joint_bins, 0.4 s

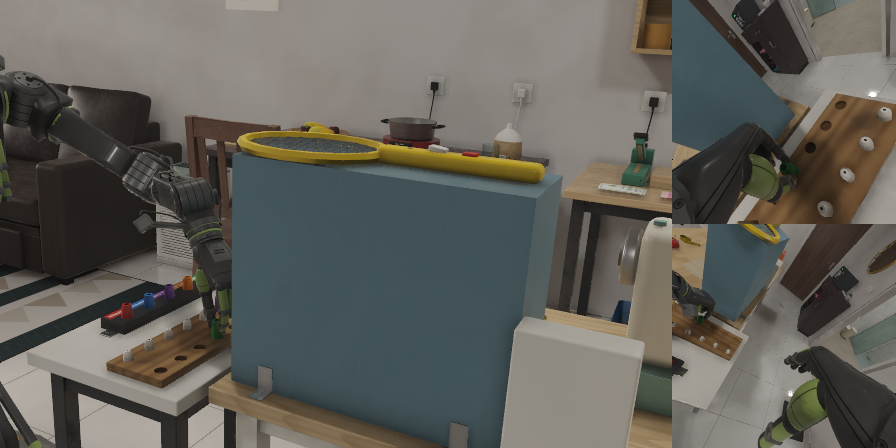R joints 89 36 -62 113 -117 104 -114, 482 -124 287, 0 0 -100, 100 0 0, 96, tips 15 -12 123, 21 106 124, 4 106 125, -13 107 122, -28 104 102. L joints 59 24 -52 65 43 -59 17, 668 163 38, 3 -2 -100, -97 24 -4, 6, tips 15 -30 125, 16 -60 125, 6 -43 74, -10 -40 66, -22 -39 60. Torso joints 342. Base. Camera 1472 -647 538, -55 79 -27, 81 58 4

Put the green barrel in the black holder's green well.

128 128 128 128 128 128 128 255 128 128 128 128 128 128 128 128 128 128 128 128 128 128 128 130 138 132 147 131 115 132 0 129 126 128 128 129 128 128 128 125 128 128 125 128 128 125 128 128 128 128
